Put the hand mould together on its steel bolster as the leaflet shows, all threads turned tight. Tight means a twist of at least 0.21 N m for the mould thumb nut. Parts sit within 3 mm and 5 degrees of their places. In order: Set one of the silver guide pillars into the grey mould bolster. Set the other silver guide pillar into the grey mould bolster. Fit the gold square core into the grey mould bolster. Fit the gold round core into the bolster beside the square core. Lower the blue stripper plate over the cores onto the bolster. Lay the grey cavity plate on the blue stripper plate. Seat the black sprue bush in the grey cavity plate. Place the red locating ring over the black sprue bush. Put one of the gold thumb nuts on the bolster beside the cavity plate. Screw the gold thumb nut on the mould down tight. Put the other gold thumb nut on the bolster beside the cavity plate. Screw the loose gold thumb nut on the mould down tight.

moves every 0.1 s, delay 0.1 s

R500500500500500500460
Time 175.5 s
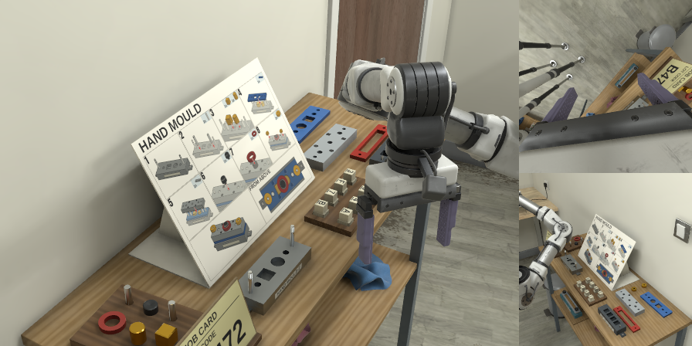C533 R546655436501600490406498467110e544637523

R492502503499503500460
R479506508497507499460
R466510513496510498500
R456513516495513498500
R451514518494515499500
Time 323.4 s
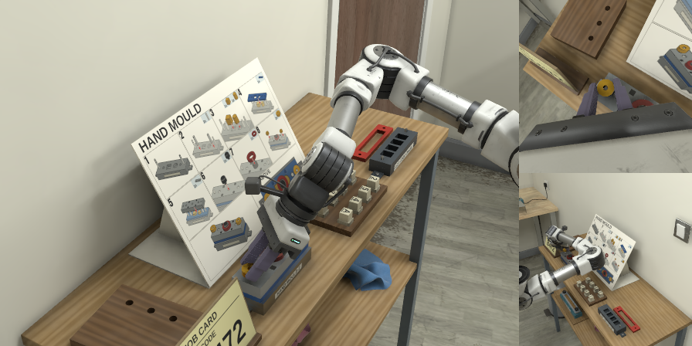C533 R491703481444582486476500597029e557652574

hold
R500500500500500500510
R500500500500500500509
hold
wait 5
R500501501502500493500
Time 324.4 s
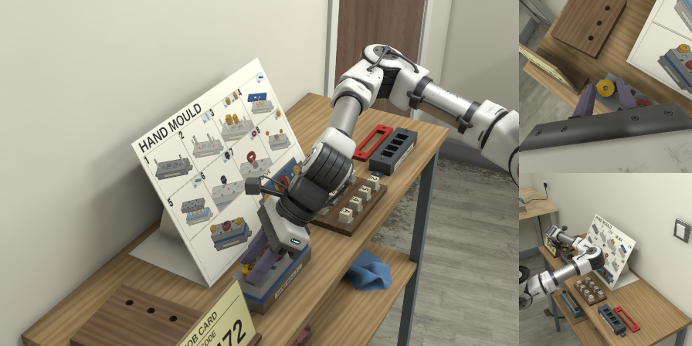C533 R491703481444582486476500597038e557652574

R500502501504500487500
R501502499504500484500
R501502500504500484500
R501501500504500484500
R501501500504500484500
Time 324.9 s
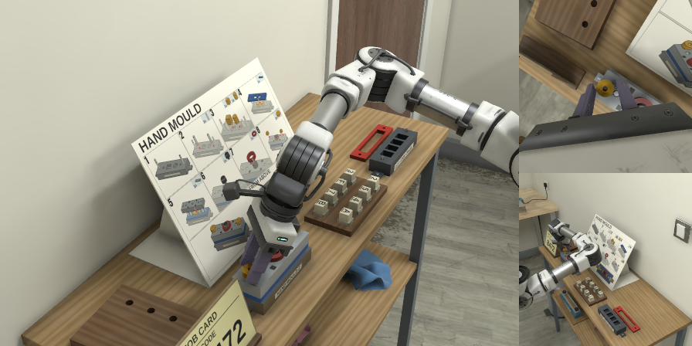C533 R491704481469595492476500597038e552650566

R502501500504500484500
R502501501504500484500
R501501500504500484500
R501501500504497485500
R501500500503479491500
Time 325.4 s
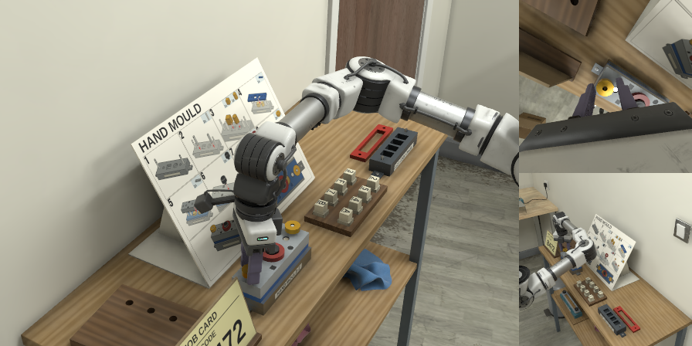C533 R492704481498600499474500597038e546651555

R500500500501459498500
R500500500500449500500
R500500500500448500500
R500500500500448501500
R500500500500448501500
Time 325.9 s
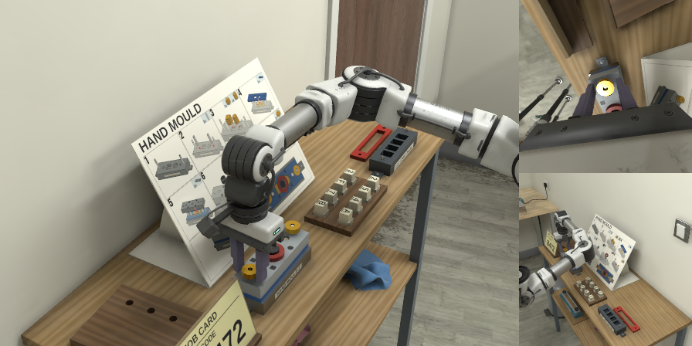C533 R492704481500600500410500543038e545655555

R500500500500447500500
R500500500500447500500
R500500500500448500500
R500500500500448500500
R500500500500448500500
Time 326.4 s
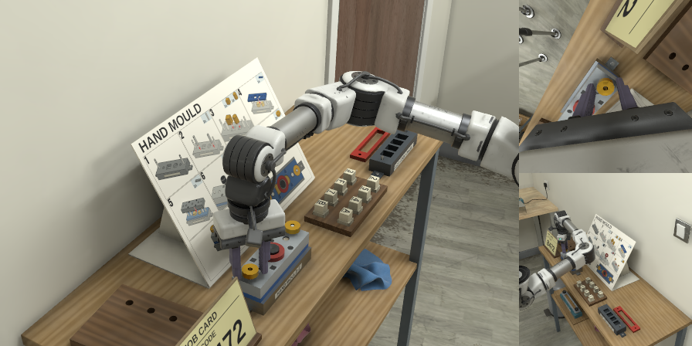C533 R492704481500600500414500449038e544657555

R500500500500448500500e498508499
R500500500500448500500
R500500500500447500500
R500500500500447500500
R500501500500448500500
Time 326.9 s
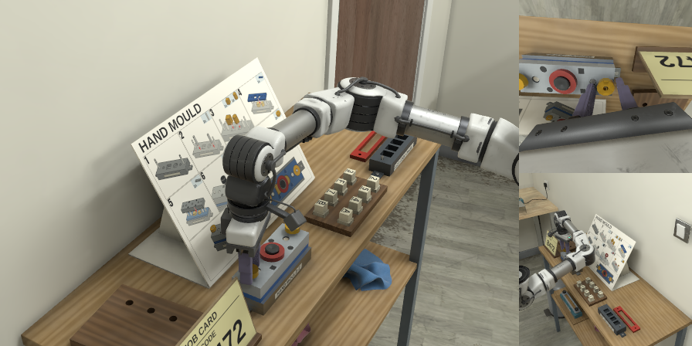C533 R492704481500600500494500400038e544660554

R500501500500448500500
R500500500500451500486
R500499500500468500500
R500500500500487500500
R500501500500502500500
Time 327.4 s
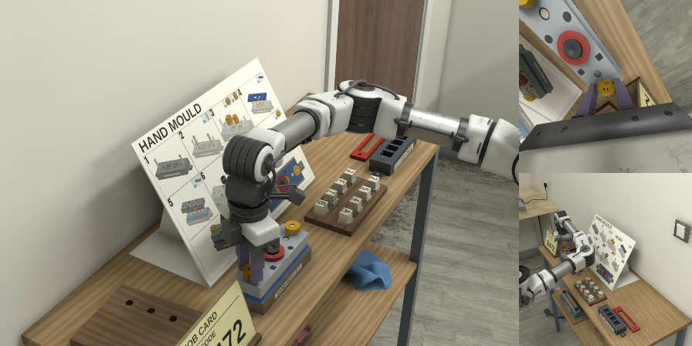C533 R492704481500600500558500418028e544661554

R500501500500513500500
R500501500500531500500
R500501500500547500495
R500501501500554500500e500499500
R500501501500555500500
